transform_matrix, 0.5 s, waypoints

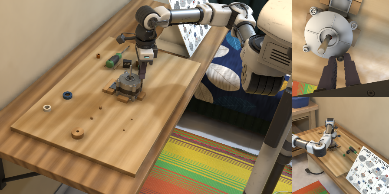R 649 31 99, 0 0 -100, 72 -70 0, 14. Base. Camera -33 1008 898, 44 -66 -60, -79 -61 9
matrix: 0.696 0.718 -0.001 0.649 0.718 -0.696 0.001 0.031 0.000 -0.001 -1.000 0.099; gripper: 0.014
base: 0.000 0.000 0.000

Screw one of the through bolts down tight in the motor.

matrix: 0.861 0.508 -0.001 0.650 0.508 -0.861 -0.001 0.032 -0.001 0.000 -1.000 0.100; gripper: 0.000
